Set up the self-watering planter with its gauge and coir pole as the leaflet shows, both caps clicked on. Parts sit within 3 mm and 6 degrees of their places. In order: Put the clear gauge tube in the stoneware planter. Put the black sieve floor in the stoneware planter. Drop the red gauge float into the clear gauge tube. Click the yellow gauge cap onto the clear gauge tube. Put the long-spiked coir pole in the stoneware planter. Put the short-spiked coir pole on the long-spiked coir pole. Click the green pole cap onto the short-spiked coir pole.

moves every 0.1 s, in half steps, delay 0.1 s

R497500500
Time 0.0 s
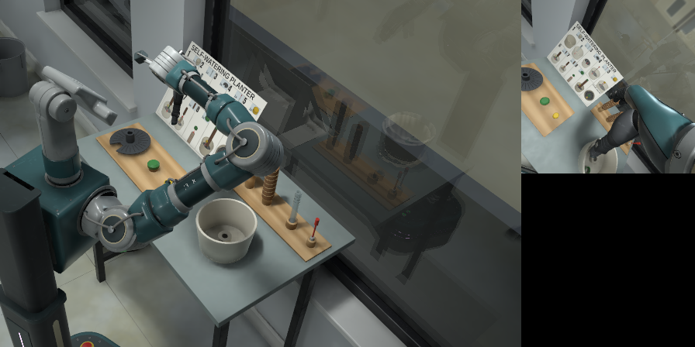C542 R482730560500600500552500585096t515488623i521606624m504606625r487607622l472604602e521687474

R497496500
R497486500e502488499
R496472498e502474499
R496460498e502462499
R496450498e502458499
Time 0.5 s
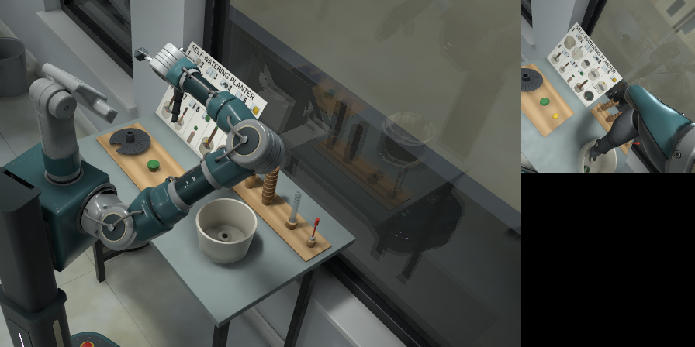C542 R482726560500600500552500585096t515488623i521606624m504606625r487607622l472604602e521682474

R497444500e500454500
R497446500e500454500
R496452501e500456500
R497456500e502458499
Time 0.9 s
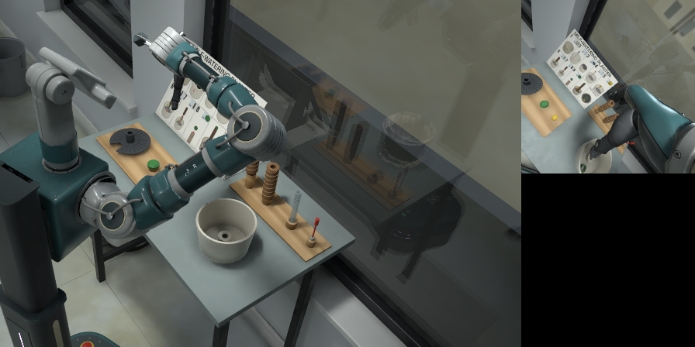C542 R482716560500600500552500585096t515488623i521606624m504606625r487607622l472604602e521672474

R496456498e502458499
R496456498e502458499
R496454498e502458499
R497456500e502458499
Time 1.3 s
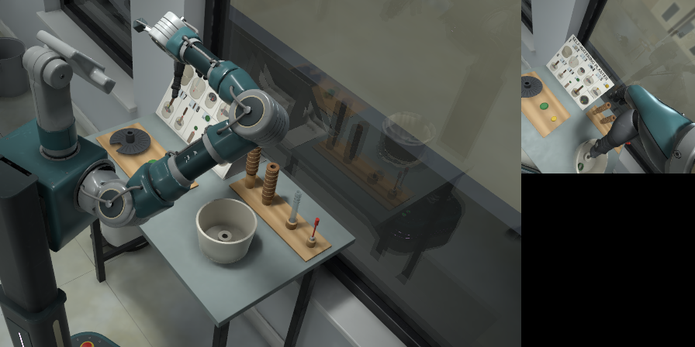C542 R482705560500600500552500585096t515488623i521606624m504606625r487607622l472604602e521663474

R497458500e502458499
R497458500e503458500
R494454499e503456500
R494452499e502456499
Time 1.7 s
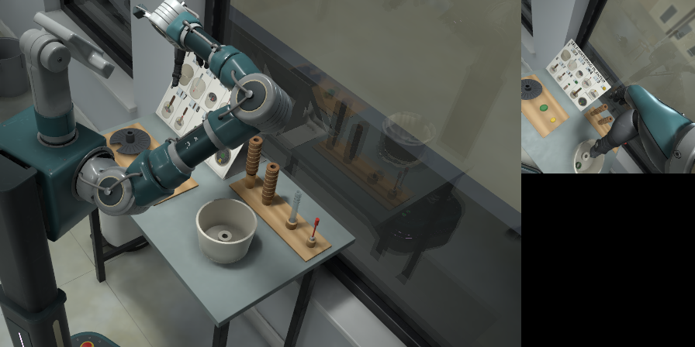C542 R482696560500600500552500585096t515488623i521606624m504606625r487607622l472604602e521654474

R496458498e502458499
R497468500e504462499
R497482500e504476499
hold
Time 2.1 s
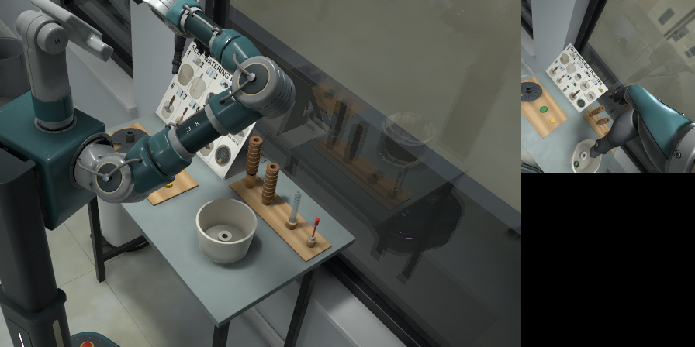C542 R482690560500600500552500585096t515488623i521606624m504606625r487607622l472604602e521646474

hold
hold
hold
hold
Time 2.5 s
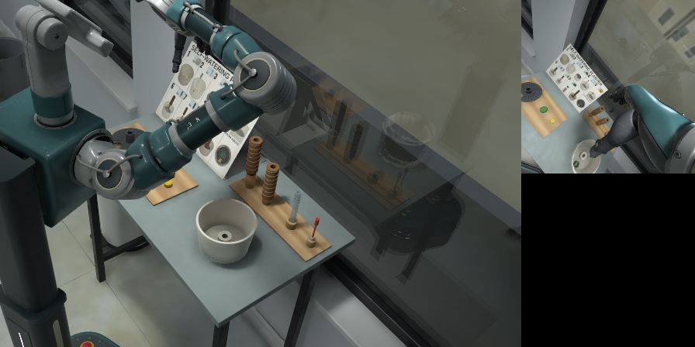C542 R482690560500600500552500585096t515488623i521606624m504606625r487607622l472604602e521646474

B500503498
B502511491
B505524480
B508538469
B509549461
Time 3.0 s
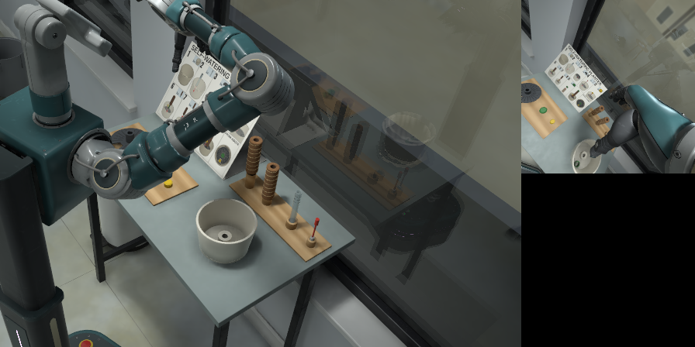C542 R481690561500600500555500583096t515488623i521606624m504606625r487607622l472604602e514646475

B511557455
B513562451
B514564448
B514564448
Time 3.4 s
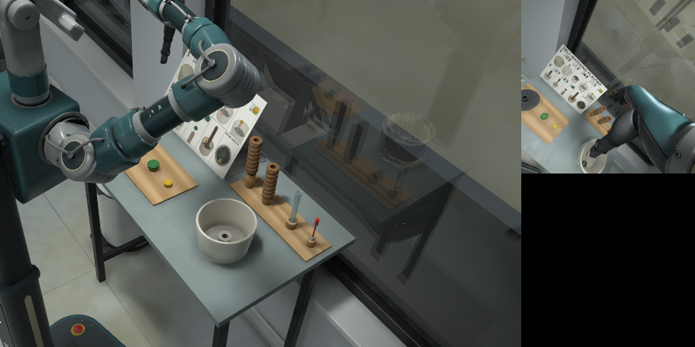C542 R474690569500600500566500575096t515488623i521606624m504606625r487607622l472604602e496646478

B513560451
B511554456
B509545463
B507535471
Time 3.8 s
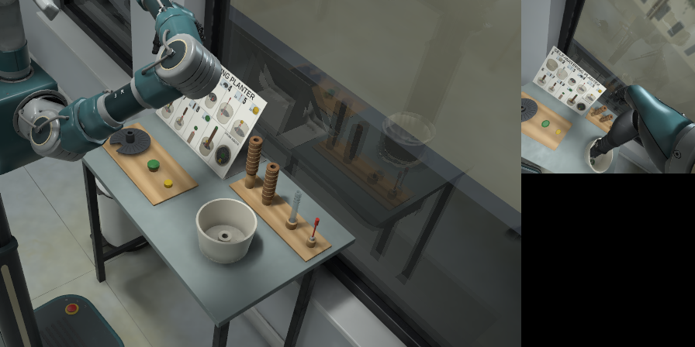C542 R469690577500600500575500566096t515488623i521606624m504606625r487607622l472604602e480646483

B504522481
B502509492
hold
hold
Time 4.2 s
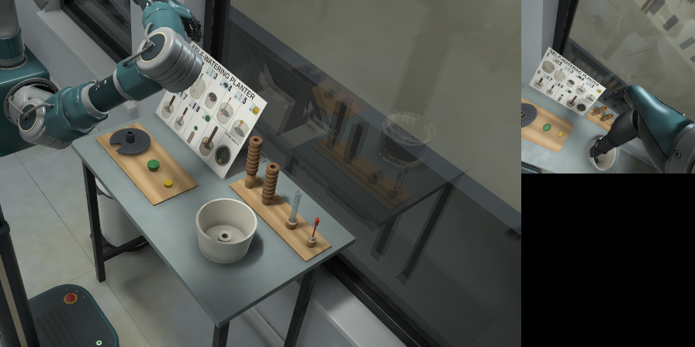C542 R468690580500600500578500562096t515488623i521606624m504606625r487607622l472604602e476646485

hold
hold
hold
hold
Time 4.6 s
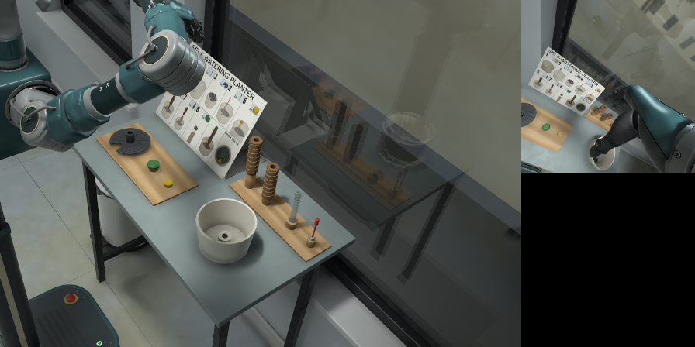C542 R469690579500600500578500562096t515488623i521606624m504606625r487607622l472604602e476646485

hold
hold
hold
hold
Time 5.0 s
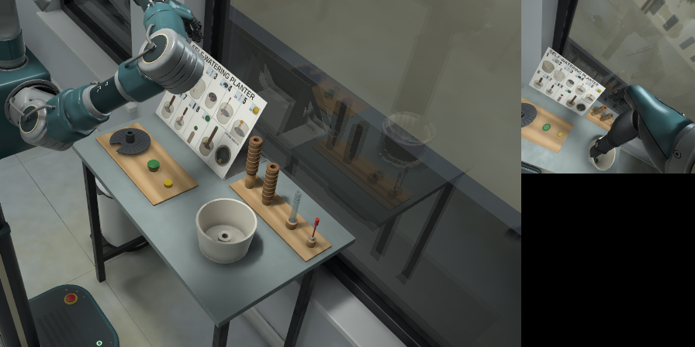C542 R469690579500600500578500562096t515488623i521606624m504606625r487607622l472604602e476646485

hold
Ri501500500r500492501l500499501
Ri502500500m501500500r500462496l502480507
Rm502500500r502437471l505448498
Ri502500500m502500500r502445450l507437471
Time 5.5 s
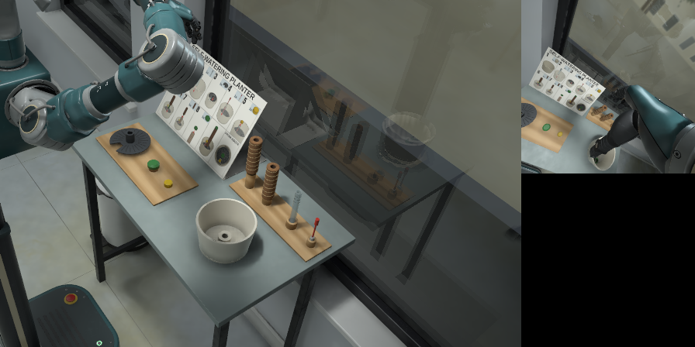C542 R469690579500600500578500562096t515488623i523605624m505606625r487568617l474582609e476646485

Rr502472451l505457452
Rr501495472
Rl500500481
Rr500501497
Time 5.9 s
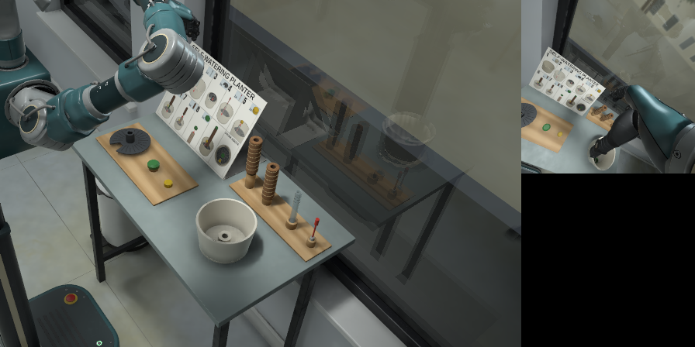C542 R469690579500600500578500562096t515488623i524605624m506606625r490540568l478539562e476646485

R504506498t500505501i500492501m500494500r500500498
R516516494t500511501i500486501m500489500
R535534487500502500500t500511501i500486501m500488500
R555552481500504500500t500513500i500489500m500488500
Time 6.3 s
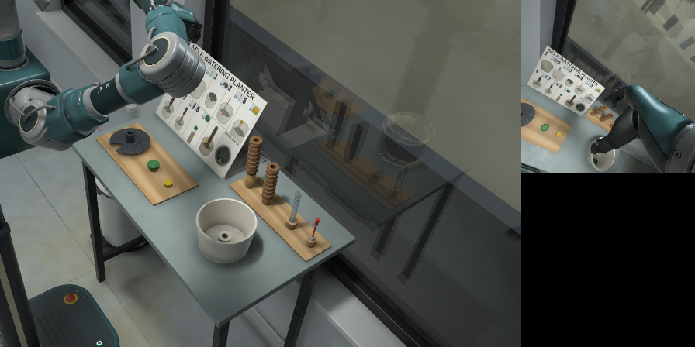C542 R473693578500600500578500562082t515497624i524592626m506597625r490540566l478539560e478649483

R569566478500506500500t500512500i500489500m500488500
R577570476500510500500t500513500i500489500m500488500
R577572476500510500500t500513500i500489500m500488500e521546468
R577572476501510498500t500512500i500495500m500488500e516544468
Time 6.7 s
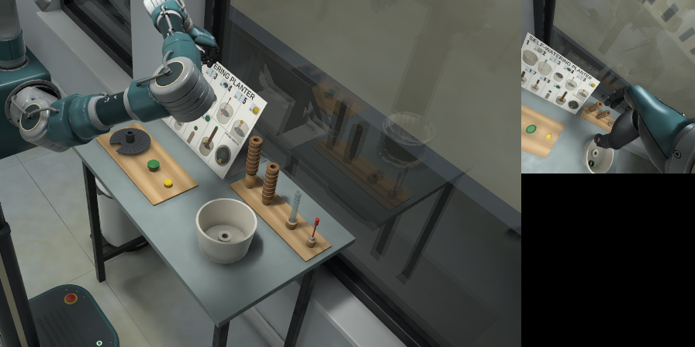C542 R489707573500600500582500557054t515512624i524579626m506582625r490540566l478538560e483659477

R577572473501510498500i500495500m500495500
R578572474500512500500t500502500i500496500m500495500
R580572475500512500500t500498500i500499500m500499500
R580572475501512498500t500506499i500496499m500495499r500500499l501501499
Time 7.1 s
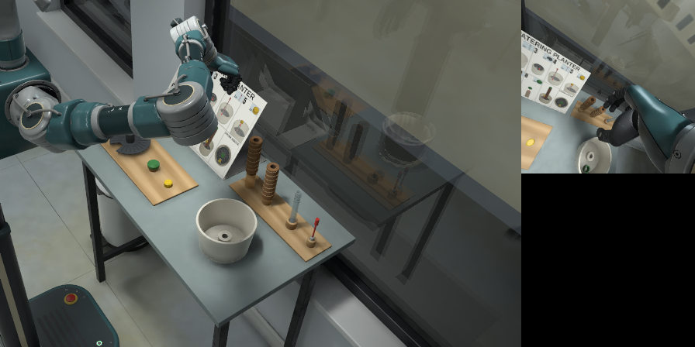C542 R505722568499600500586501551041t515518624i524574626m506575625r490540566l478538560e487668472

R578572474501512498500t500501500i500499500m500499500r501500500e509538482
R577572473501510498500t500505499i500496499m500497499r500500499e507532485
R578572474501510498500t500499500i500501500m500501500r500500501
R578572474500512500500r499500500
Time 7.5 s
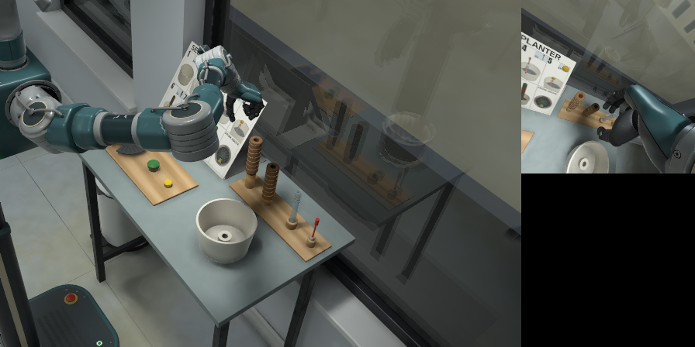C542 R522738562500600500590500545035t515522624i524572625m506572625r490540566l479539559e488675469

R581572474500512500500t500498501
R580572475499510497500e513550501
R578572474499510497500
R577574473501512498500
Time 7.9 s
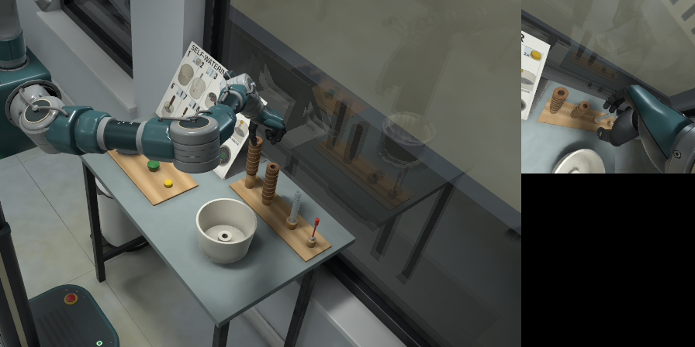C542 R539753556500600499593501538038t515520625i524573625m506573625r490540566l479539559e491684470

R577574476501512498500
R577574476501510498500
R575572477501508498500
R572572477501506498500e511532535
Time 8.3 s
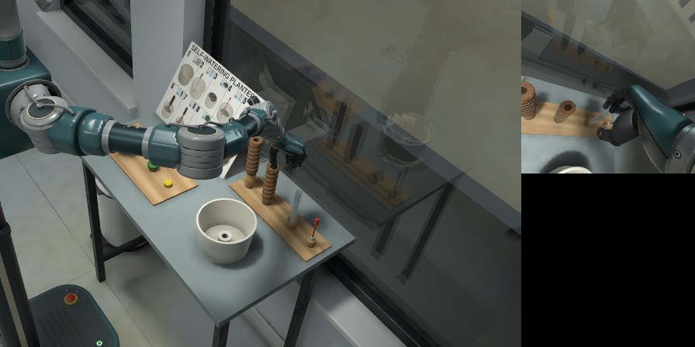C542 R556769551499600500595501531038t515520625i524573625m506573625r490540566l479539559e493692475

R557562482501504498500
R537546491
R517526496
R506512499
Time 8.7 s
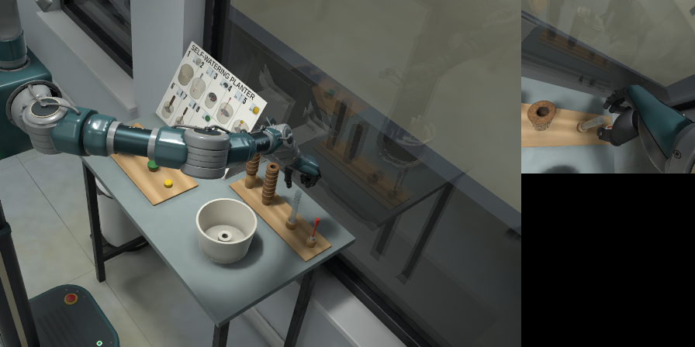C542 R565779548500600500596500529038t515520625i524573625m506573625r490540566l479539559e495697480

R500504500
hold
hold
hold
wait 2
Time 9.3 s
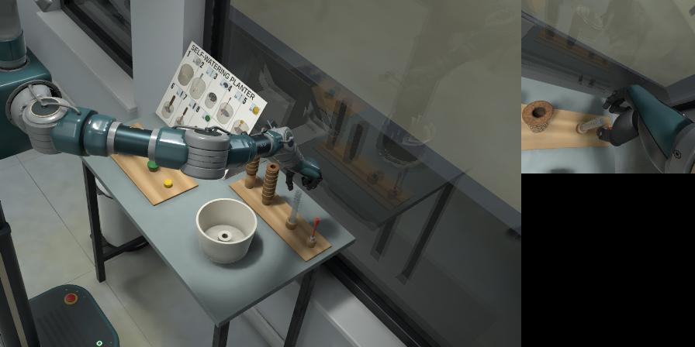C542 R565780548500600500596500529038t515520625i524573625m506573625r490540566l479539559e495697480

hold
hold
R493496500
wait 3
R498514499t500503499i500499500m500499500
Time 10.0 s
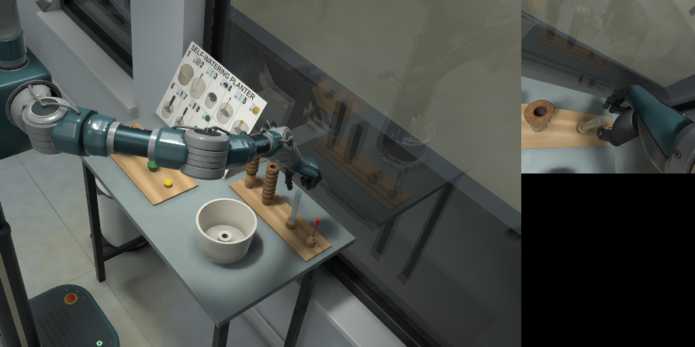C542 R565780548500600500596500529038t515520625i524573625m506573625r490540566l479539559e495697480

R499532497t500506499i500496500m500496500
R499544497t500506500
R498540499i500496500m500496500
R497524498t500503500i500496500m500496500
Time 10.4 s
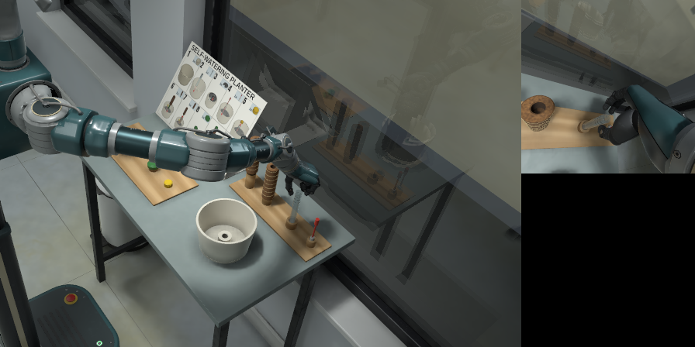C542 R566787548500600500596500529029t515526624i524570625m506569625r490540566l479539559e495701482

R496508500t500504500i500496500m500496500
Rt500504500i500496500m500496500
Ri500496500m500496500
Rt500504500i500496500m500496500
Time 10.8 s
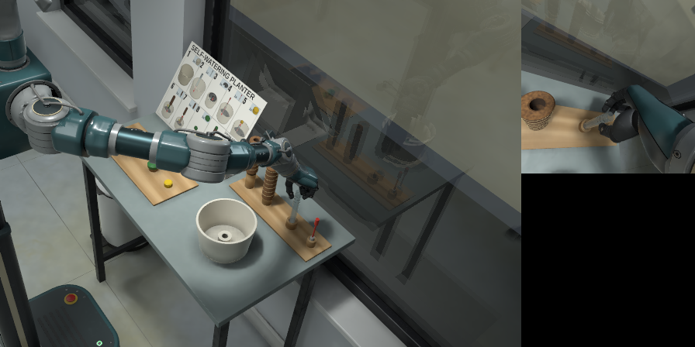C542 R565789547500600500596500529020t515530624i524565625m506564625r490540566l479539559e495702482

Rt500504500i500496500m500496500
Rt500504500i500496500m500496500
Rt499499500i500496500m500501500
Ri500495500
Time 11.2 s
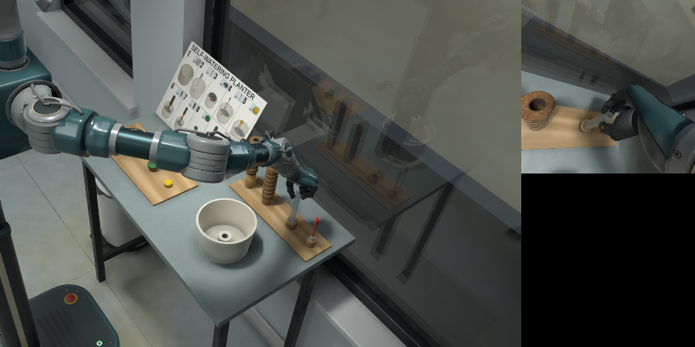C542 R565789548500600500596500529014t515532625i524561625m506562625r490540566l479539559e495702482

Rt500504499i499500500m500499500r500500499
R496496500t501506499m500498500r500500498l500500499
R497482501r500500497l500500498
R497462501t501504499i500499499
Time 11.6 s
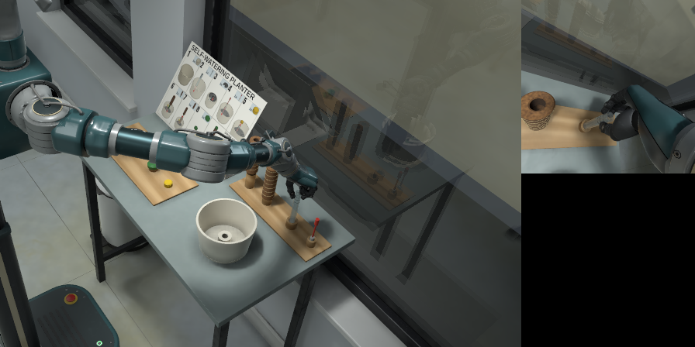C542 R566787548500600500596500529014t516533624i523562626m506562626r490540564l478540558e495701482

R496434502t500503499m500498499r500501498e496466488
R492412497i500497499
R481398493500502500500l501500499
R463402483
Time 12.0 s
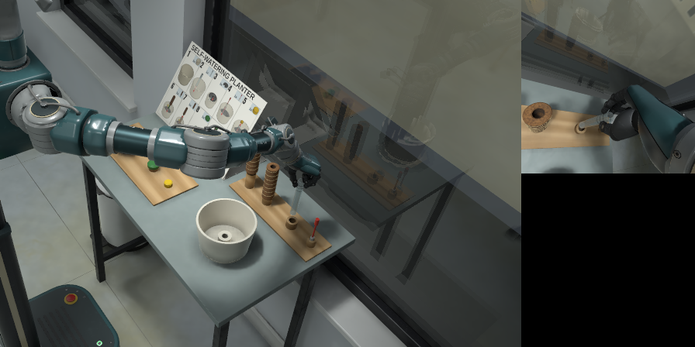C542 R564772547500600500596500529014t516532624i524561625m506562625r490541563l479539557e494693476

R436420470500504500500
R413440458500504500500e471478419
R397462450499506502500e466488416
R390478448499506502500e463506417
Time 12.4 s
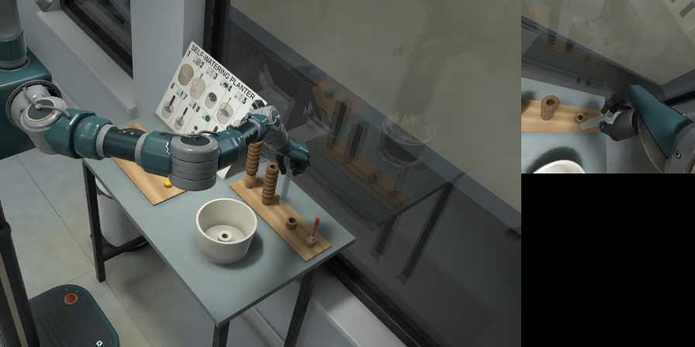C542 R549759539501600501597499526014t515532624i524561625m506562625r490541562l479540557e488689460

R389492447499506502500e460530417
R389500447499504502500
R390504446499506502500
R390504448499506502500
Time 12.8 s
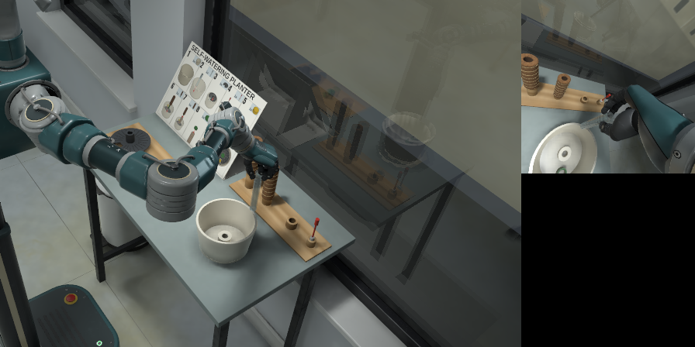C542 R524758527501600501598499521014t515532624i524561625m506562625r490541562l479540557e479695444

R392504450
R397504453499504502500
R420504462
R447504475
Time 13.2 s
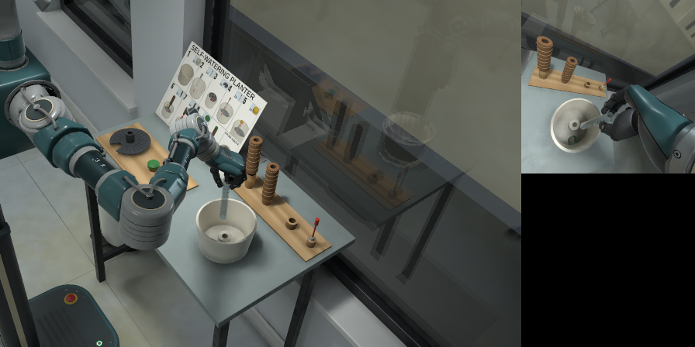C542 R507758519501600501598499519014t515532624i524561625m506562625r490541562l479540557e469700432

R472502489
R484500495
hold
hold
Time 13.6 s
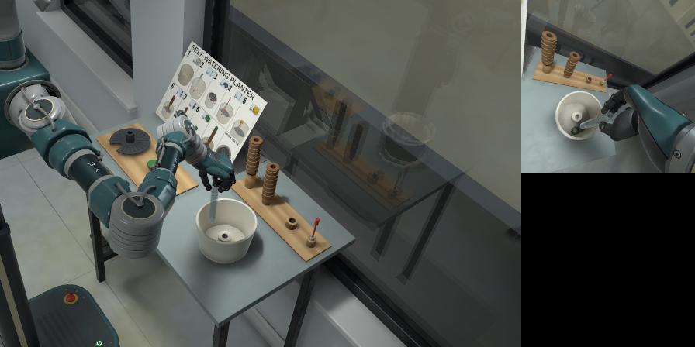C542 R504759518500600500598500519014t515532624i524561625m506562625r490541562l479540557e467701430

hold
hold
hold
hold
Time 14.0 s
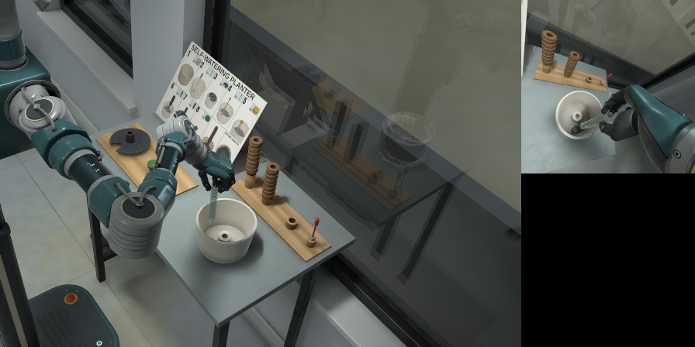C542 R504759518500600500598500519014t515532624i524561625m506562625r490541562l479540557e467701431

hold
R497520498
R498540496
R502560494
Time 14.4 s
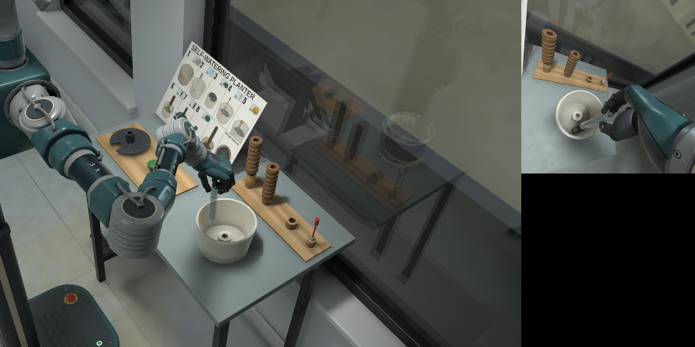C542 R504763517500600500598500519014t515532624i524561625m506562625r490541562l479540557e467701431

R502570494
R499576497
R496572500
R496556502
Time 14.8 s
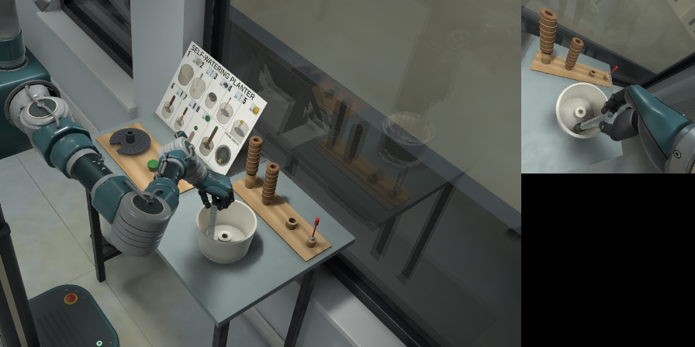C542 R504778516500600500598500519014t515532624i524561625m506562625r490541562l479540557e470702433

R497540501
R497532501
R496532502
R495528504
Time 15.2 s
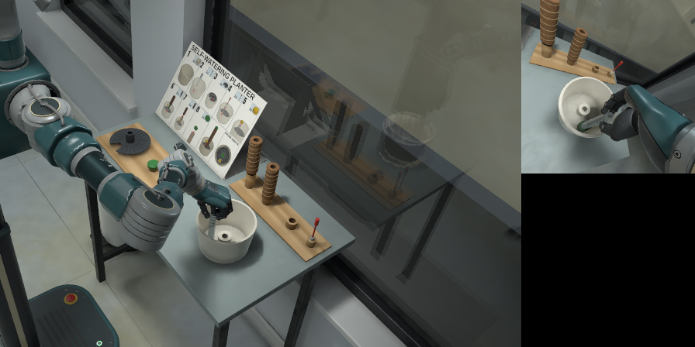C542 R504786517500600500598500519014t515532624i524561625m506562625r490541562l479540557e473702436

R496524502i500499500m500498499e506508509
R496514502e501508503
Re497506501
hold
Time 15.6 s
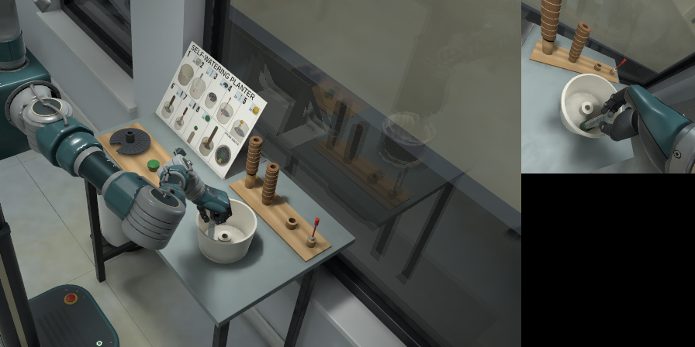C542 R504789517500600500598500519014t515533624i524561625m506562625r490541562l479540557e474703438

hold
Rt500502500m500499500
Rt500501500i500499500
Rt500499500i500501500m500501500
Rt500499500i500502500m500502500
Rt500498500i500503500m500503500
Rt500497500i500503500m500503500
Rt500494500i500506500m500506500r500500501l500500501
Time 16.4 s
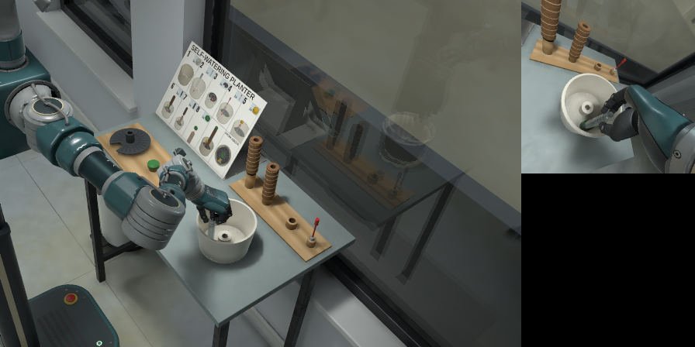C542 R504789517500600500598500519018t515531625i524563626m506564625r490541562l479540557e474703438

Rt500489500i500511500m500511500r500500502l500500502
Rt500487500i500513500m500512500
Rr500500502l500500502
hold
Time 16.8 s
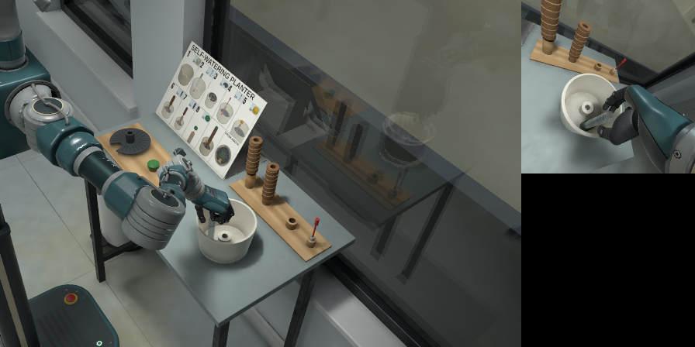C542 R504789517500600500598500519041t515519625i524575626m506576625r490541564l479539558e474703438

hold
Rr500499501
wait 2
R497496501
R497492501
R497480501
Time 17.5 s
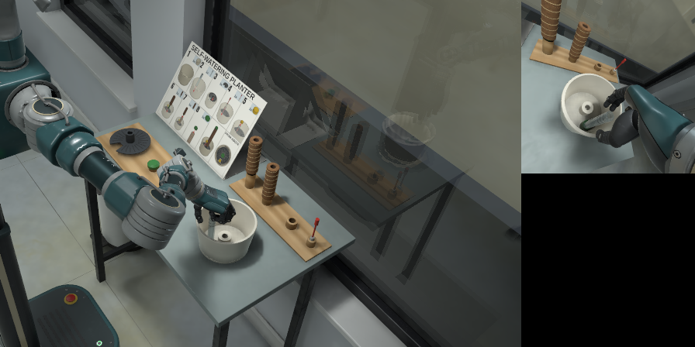C542 R504789517500600500598500519047t515515625i524578626m506578625r490540566l478539559e474703438

R497462501
R495438504
R489426514
R467442543500492500500
